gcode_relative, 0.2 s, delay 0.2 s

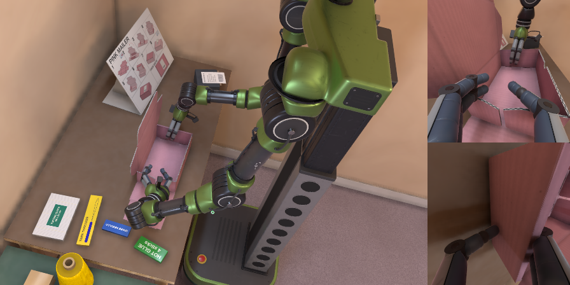R 424 -151 31, 18 50 -84, -10 86 49, 4, tips 0 -7 139, 12 15 145, -12 13 145. L 420 79 89, 31 -93 -21, -94 -27 -20, 32, tips 0 25 146, 12 -25 147, -12 -25 147. Base. Camera 213 877 1372, 1 -62 -79, -97 -20 14

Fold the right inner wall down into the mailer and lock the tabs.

T1 G91 G1 X-0.1 Y0.1 Z-1.3 A0.0 B0.0 C0.0 S0.0
T1 M100 (thumb) 0.0 -1.1 0.9
T1 M100 (index) 0.0 1.3 0.9
T2 G91 G1 X-0.4 Y0.1 Z0.2 A0.0 B0.0 C0.0 S34.2
